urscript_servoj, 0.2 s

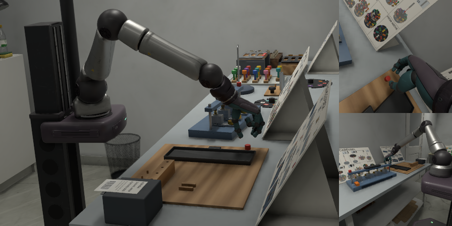R joints 50 46 38 82 5 31 -54, 637 -164 64, 3 1 -100, 92 38 3, 29, tips 15 25 124, 24 69 125, 6 69 126, -10 40 66, -22 39 59. Torso joints 578. Base. Camera 717 -1793 568, -19 95 -25, 98 18 -6
servoj([0.8660, 0.8104, 0.6646, 1.4381, 0.0797, 0.5448, -0.9355])
rq_move(177)
set_thumb([0.015, 0.025, 0.124])
set_index([0.024, 0.069, 0.125])
set_middle([0.006, 0.069, 0.126])
set_ring([-0.010, 0.040, 0.066])
set_little([-0.022, 0.039, 0.059])
set_torso([0.578])
set_base([0.000, 0.000, 0.0000])

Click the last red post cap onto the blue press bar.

servoj([0.8650, 0.8427, 0.6608, 1.4536, 0.0732, 0.5003, -0.9524])
rq_move(178)
set_thumb([0.016, 0.024, 0.124])
set_index([0.024, 0.070, 0.125])
set_little([-0.021, 0.039, 0.059])
set_base([0.000, 0.000, -0.0003])
